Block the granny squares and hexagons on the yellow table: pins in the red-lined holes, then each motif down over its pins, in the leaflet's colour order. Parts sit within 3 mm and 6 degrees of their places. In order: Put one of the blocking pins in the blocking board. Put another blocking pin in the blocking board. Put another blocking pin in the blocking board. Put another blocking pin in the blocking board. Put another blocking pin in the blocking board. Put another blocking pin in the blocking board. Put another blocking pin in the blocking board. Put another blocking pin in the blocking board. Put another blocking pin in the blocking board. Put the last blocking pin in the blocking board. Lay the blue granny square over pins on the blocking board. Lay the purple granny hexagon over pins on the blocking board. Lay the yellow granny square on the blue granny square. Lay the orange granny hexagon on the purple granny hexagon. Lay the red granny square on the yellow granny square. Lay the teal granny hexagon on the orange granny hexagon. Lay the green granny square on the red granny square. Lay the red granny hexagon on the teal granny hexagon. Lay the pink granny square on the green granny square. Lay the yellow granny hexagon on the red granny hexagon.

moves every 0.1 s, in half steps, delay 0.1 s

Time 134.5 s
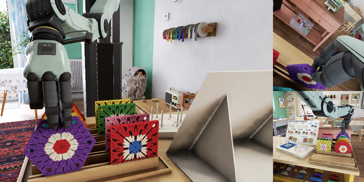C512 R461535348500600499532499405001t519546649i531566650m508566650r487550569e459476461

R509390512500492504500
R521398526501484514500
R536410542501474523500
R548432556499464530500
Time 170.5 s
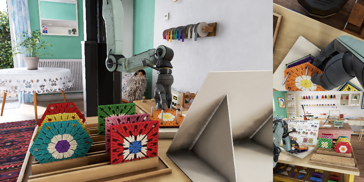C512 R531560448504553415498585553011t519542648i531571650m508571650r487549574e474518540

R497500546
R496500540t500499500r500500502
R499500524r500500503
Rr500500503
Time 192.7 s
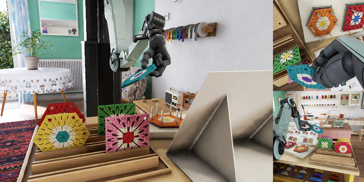C512 R512516427459528413553585503001t519545649i531565650m508566649r487551567e480517531

R557558581481446550500
R552576572483452545500
R542596557485460538500
R531604540489470528500
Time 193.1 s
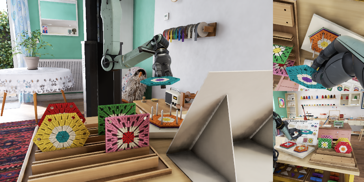C512 R527528445491506401514599504001t519545649i532564650m508566650r487551567e465518547

R515592522495484515500
R505566507500494504500
R501538502
R500516500
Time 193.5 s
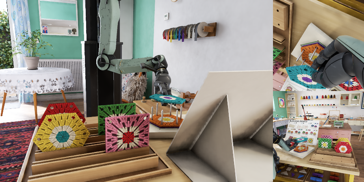C512 R532545450505499400500600499001t519545649i532564650m508566650r487551567e459518549

hold
hold
R498506501502500495500
R498510501503500490500
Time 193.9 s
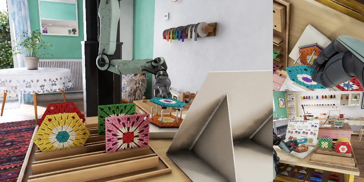C512 R532549450505500400500600500001t519545649i532564650m508566650r487551567e459518550

R498512501503502490500
R500512500503502490500
R501510497502500493500
R500506494t502514496i498494498
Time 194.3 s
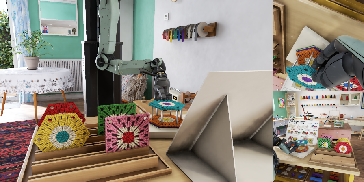C512 R532552450504501400507600502001t519545649i532564650m508566650r487551567e458517550

R497502497
R494500502
R496500506
R498502507
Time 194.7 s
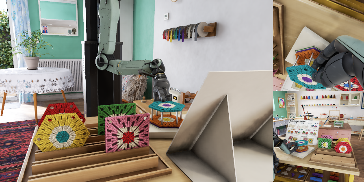C512 R531552450505502400508600502001t519545649i531565651m508566650r487551567e457517551

R502502506
R506500504
R506500500
R506502498
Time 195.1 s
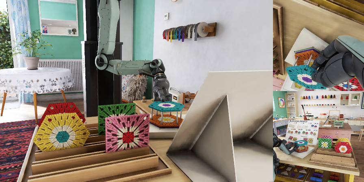C512 R531553451504502400508600502001t519545649i531565651m508566650r487551567e457517551

R505500496
R502500493
R497502493
hold
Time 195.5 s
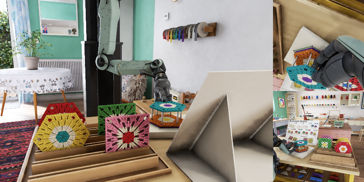C512 R532553450505502400508600502001t519545649i531565651m508566650r487551567e458517550

R496502501
R498506505
R500508504
R499510503
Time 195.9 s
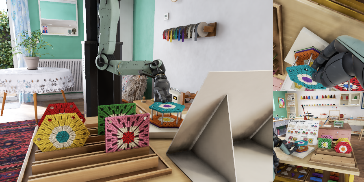C512 R532553450505502400508600502001t519545649i531565651m508566650r487551567e458517551

hold
R500502500
hold
hold
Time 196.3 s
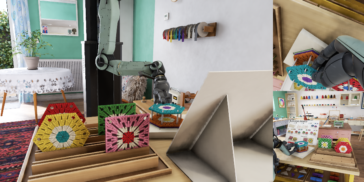C512 R531555451505502400508600502001t519545649i531565651m508566650r487551567e458517551

R499500498513500501500
R500500496529500502500t502510497i499495498m499495498
R500498496533500502500t501503499i500498499m500498499
R500500496533500502500t500499500i500501500m500501500
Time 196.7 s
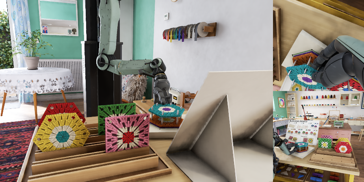C512 R531556450505512401508599513001t519545649i531565651m508566650r487551567e460518550

R502504495533502502500
R502506493533502502500i500501500m500501500
R502508493533500502500t500499500i500501500m500501500
R500508494531500503500t500497500i500503500m500503500
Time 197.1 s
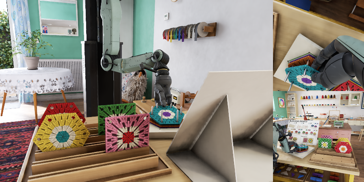C512 R532557450504537407506593537005t519543649i532566651m508568650r487551567e467518546

R499506496520500501500t500495500i499506500m500505500r500499504
R499502498t500497500r500498506
Rt500499500m500502500r500499506
Ri500500499m500502500r500499507
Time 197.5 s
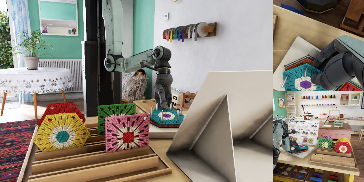C512 R532559449504550414505586551013t519539649i531572651m508571650r487550571e472518542

Rt501501499r500499506
R501500504r500499505
R499500524t500501500m500502501
R496500545
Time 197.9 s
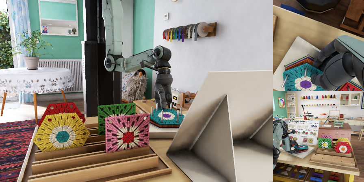C512 R532559450504550414505586551013t520540648i531571650m508573649r487549579e472518542

R496500545m500499500
R499500535m500498500
R499500520
hold
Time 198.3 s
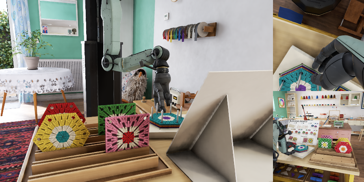C512 R531559459504550414505586550012t519541649i531571650m508573650r487549580e467518546

hold
R499490498t500498500i500502500m500501500
R500474500t500497500i500503500m500503500
R499444498502504499500
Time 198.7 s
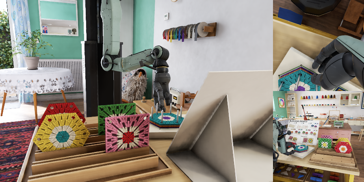C512 R531558459504550414505586550013t519540649i531572650m508572650r487549580e467518546

R497420493501508497500
R491416482503522490500
R482424471503538481500
R472448455504554473500
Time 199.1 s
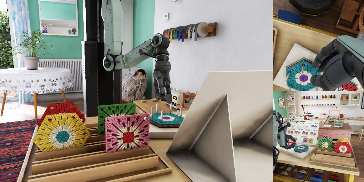C512 R530545458501551414510586551018t519538649i531574650m508575650r487549580e471518543

R465472443505568468500
R460486436507576463500
R457490433506580461500
R456490431505580459500
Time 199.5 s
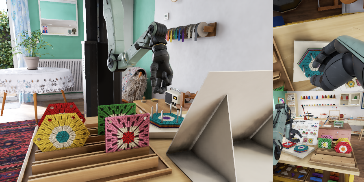C512 R521536446472559424556574538018t519538649i531574650m508575650r487549580e477518535

R454490432507578458500
R452490433507578458500
R451490431505578457500
R451490431505578457500
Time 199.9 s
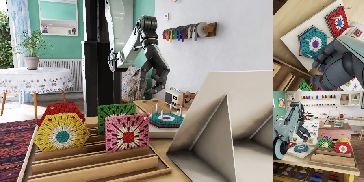C512 R510534432455575452587550495018t519538649i531574650m508575650r487549580e479516524

R450490432506578455500
R446490433506578455500
R444490434504576455500
R445494436504574455500
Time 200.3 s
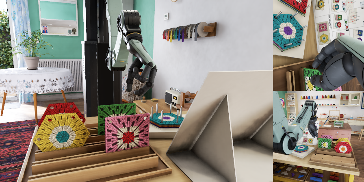C512 R500533420462590480583524450018t519538649i531574650m508575650r487549580e477514514

R449498441504570455500
R458506452501558463500
R467514466500542472500
R482514481500524483500
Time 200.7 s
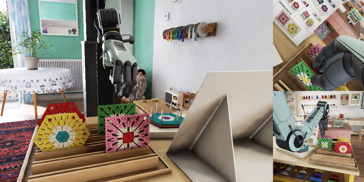C512 R489532407489599499548504413018t519538649i531574650m508575650r487549580e472512508

R493510492500512494500
R499506498
hold
hold
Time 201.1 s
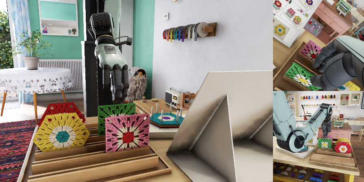C512 R486535403500600500533500406018t519538649i531574650m508575650r487549580e471512508

R500500500
hold
R500506500
R500514500
R500526500
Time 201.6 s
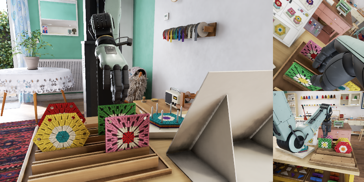C512 R486535403500600500533500406018t519538649i531574650m508575650r487549580e471512508

R500534500
R500526500
R500514500498500501500
hold
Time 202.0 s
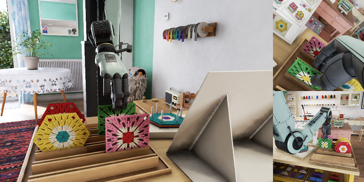C512 R486542403500600500533500406018t519538649i531574650m508575650r487549580e471513510

R501502502
hold
Rt500505500i500497500m500496500
Rt500506500i500496500m500495500
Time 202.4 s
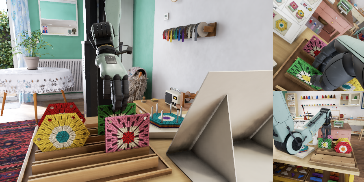C512 R486542403500600499533500406018t519538649i531574650m508575650r487549580e471513511

Rt500506500i500496500m500494500
Rt500505500i500496500m500494500
Rt500505500i500496500m500494500
Rt500503500i500495500m500497500
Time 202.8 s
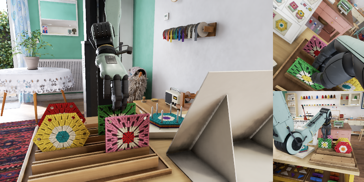C512 R486542403500600499533500406006t519544649i531570650m508568650r487549580e471513511

Rt500500499i500495500m500500499
R500500500t500505499i500499500m499497499
Rt501510497i499498499m499494498r500500498
Rt501515495i499497498m499493497r500500496
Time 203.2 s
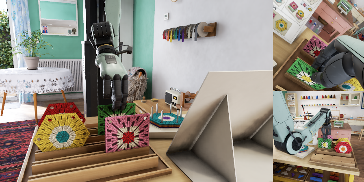C512 R486542403500600499533500406003t519544649i531566650m508567650r487549580e471513511

Rt501516494i498494497m500492496
Rt501515495r500500496
Rr500500497
Rr500500497
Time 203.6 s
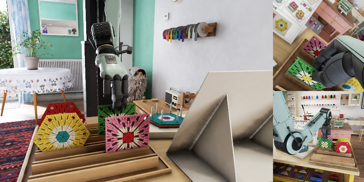C512 R486542403500600499533500406001t519546649i530567650m509566650r487549575e471513511

Rr500501497
R500494500
R500484500r500501497
R500460500
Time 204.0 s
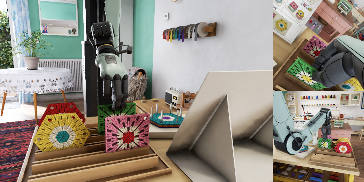C512 R486542403500600500533500406001t519546649i530567650m509566650r487549572e471513511

R500428500r500501497
R502408499
R505404502501498502500
R516422507501492508500
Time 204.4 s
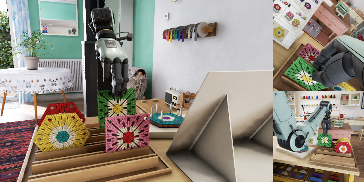C512 R486528403500600499533499406001t519546649i530567650m509566650r487551568e471511506

R532454515500482515500
R551482525499472526500
R570502537499460535500
R584514544497452542500
